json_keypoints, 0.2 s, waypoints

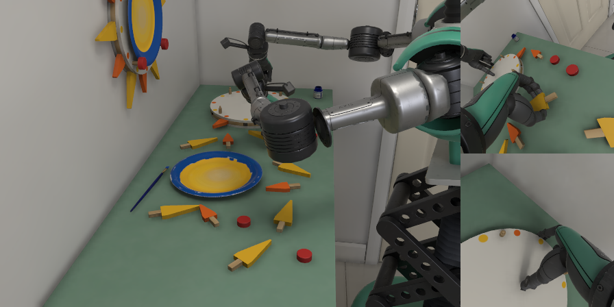R 675 -269 34, -6 18 -98, 30 -94 -19, 96, tips 16 -12 123, 24 105 125, 6 106 125, -10 40 66, -21 39 60. L 489 27 42, 0 1 -100, 3 100 1, 32, tips 15 -23 124, 24 -70 125, 7 -69 125, -10 -41 57, -21 -40 53. Base. Camera 18 1131 603, 42 -78 -46, -89 -46 -3
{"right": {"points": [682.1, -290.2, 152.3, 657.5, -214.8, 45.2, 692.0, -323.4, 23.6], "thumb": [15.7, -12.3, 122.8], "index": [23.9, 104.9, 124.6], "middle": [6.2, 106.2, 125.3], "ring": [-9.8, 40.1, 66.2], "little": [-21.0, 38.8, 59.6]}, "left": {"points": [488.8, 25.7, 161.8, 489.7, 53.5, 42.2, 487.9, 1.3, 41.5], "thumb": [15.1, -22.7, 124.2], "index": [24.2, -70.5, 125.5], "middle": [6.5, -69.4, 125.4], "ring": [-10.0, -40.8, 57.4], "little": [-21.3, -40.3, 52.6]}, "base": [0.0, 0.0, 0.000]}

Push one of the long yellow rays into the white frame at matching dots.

{"right": {"points": [681.9, -290.1, 152.7, 657.3, -214.6, 45.7, 691.9, -323.2, 24.0], "thumb": [15.5, -12.7, 123.5], "index": [23.9, 106.8, 123.6], "middle": [6.3, 105.6, 125.2], "ring": [-9.9, 40.2, 65.4], "little": [-21.1, 39.3, 59.2]}, "left": {"points": [497.2, 23.6, 164.0, 494.1, 43.5, 44.2, 499.8, 6.5, 43.8], "thumb": [15.9, -35.5, 121.6], "index": [23.3, -63.8, 124.0], "middle": [6.3, -63.3, 123.5], "ring": [-10.4, -41.2, 56.9], "little": [-21.0, -40.7, 51.6]}, "base": [0.0, 0.1, 0.000]}
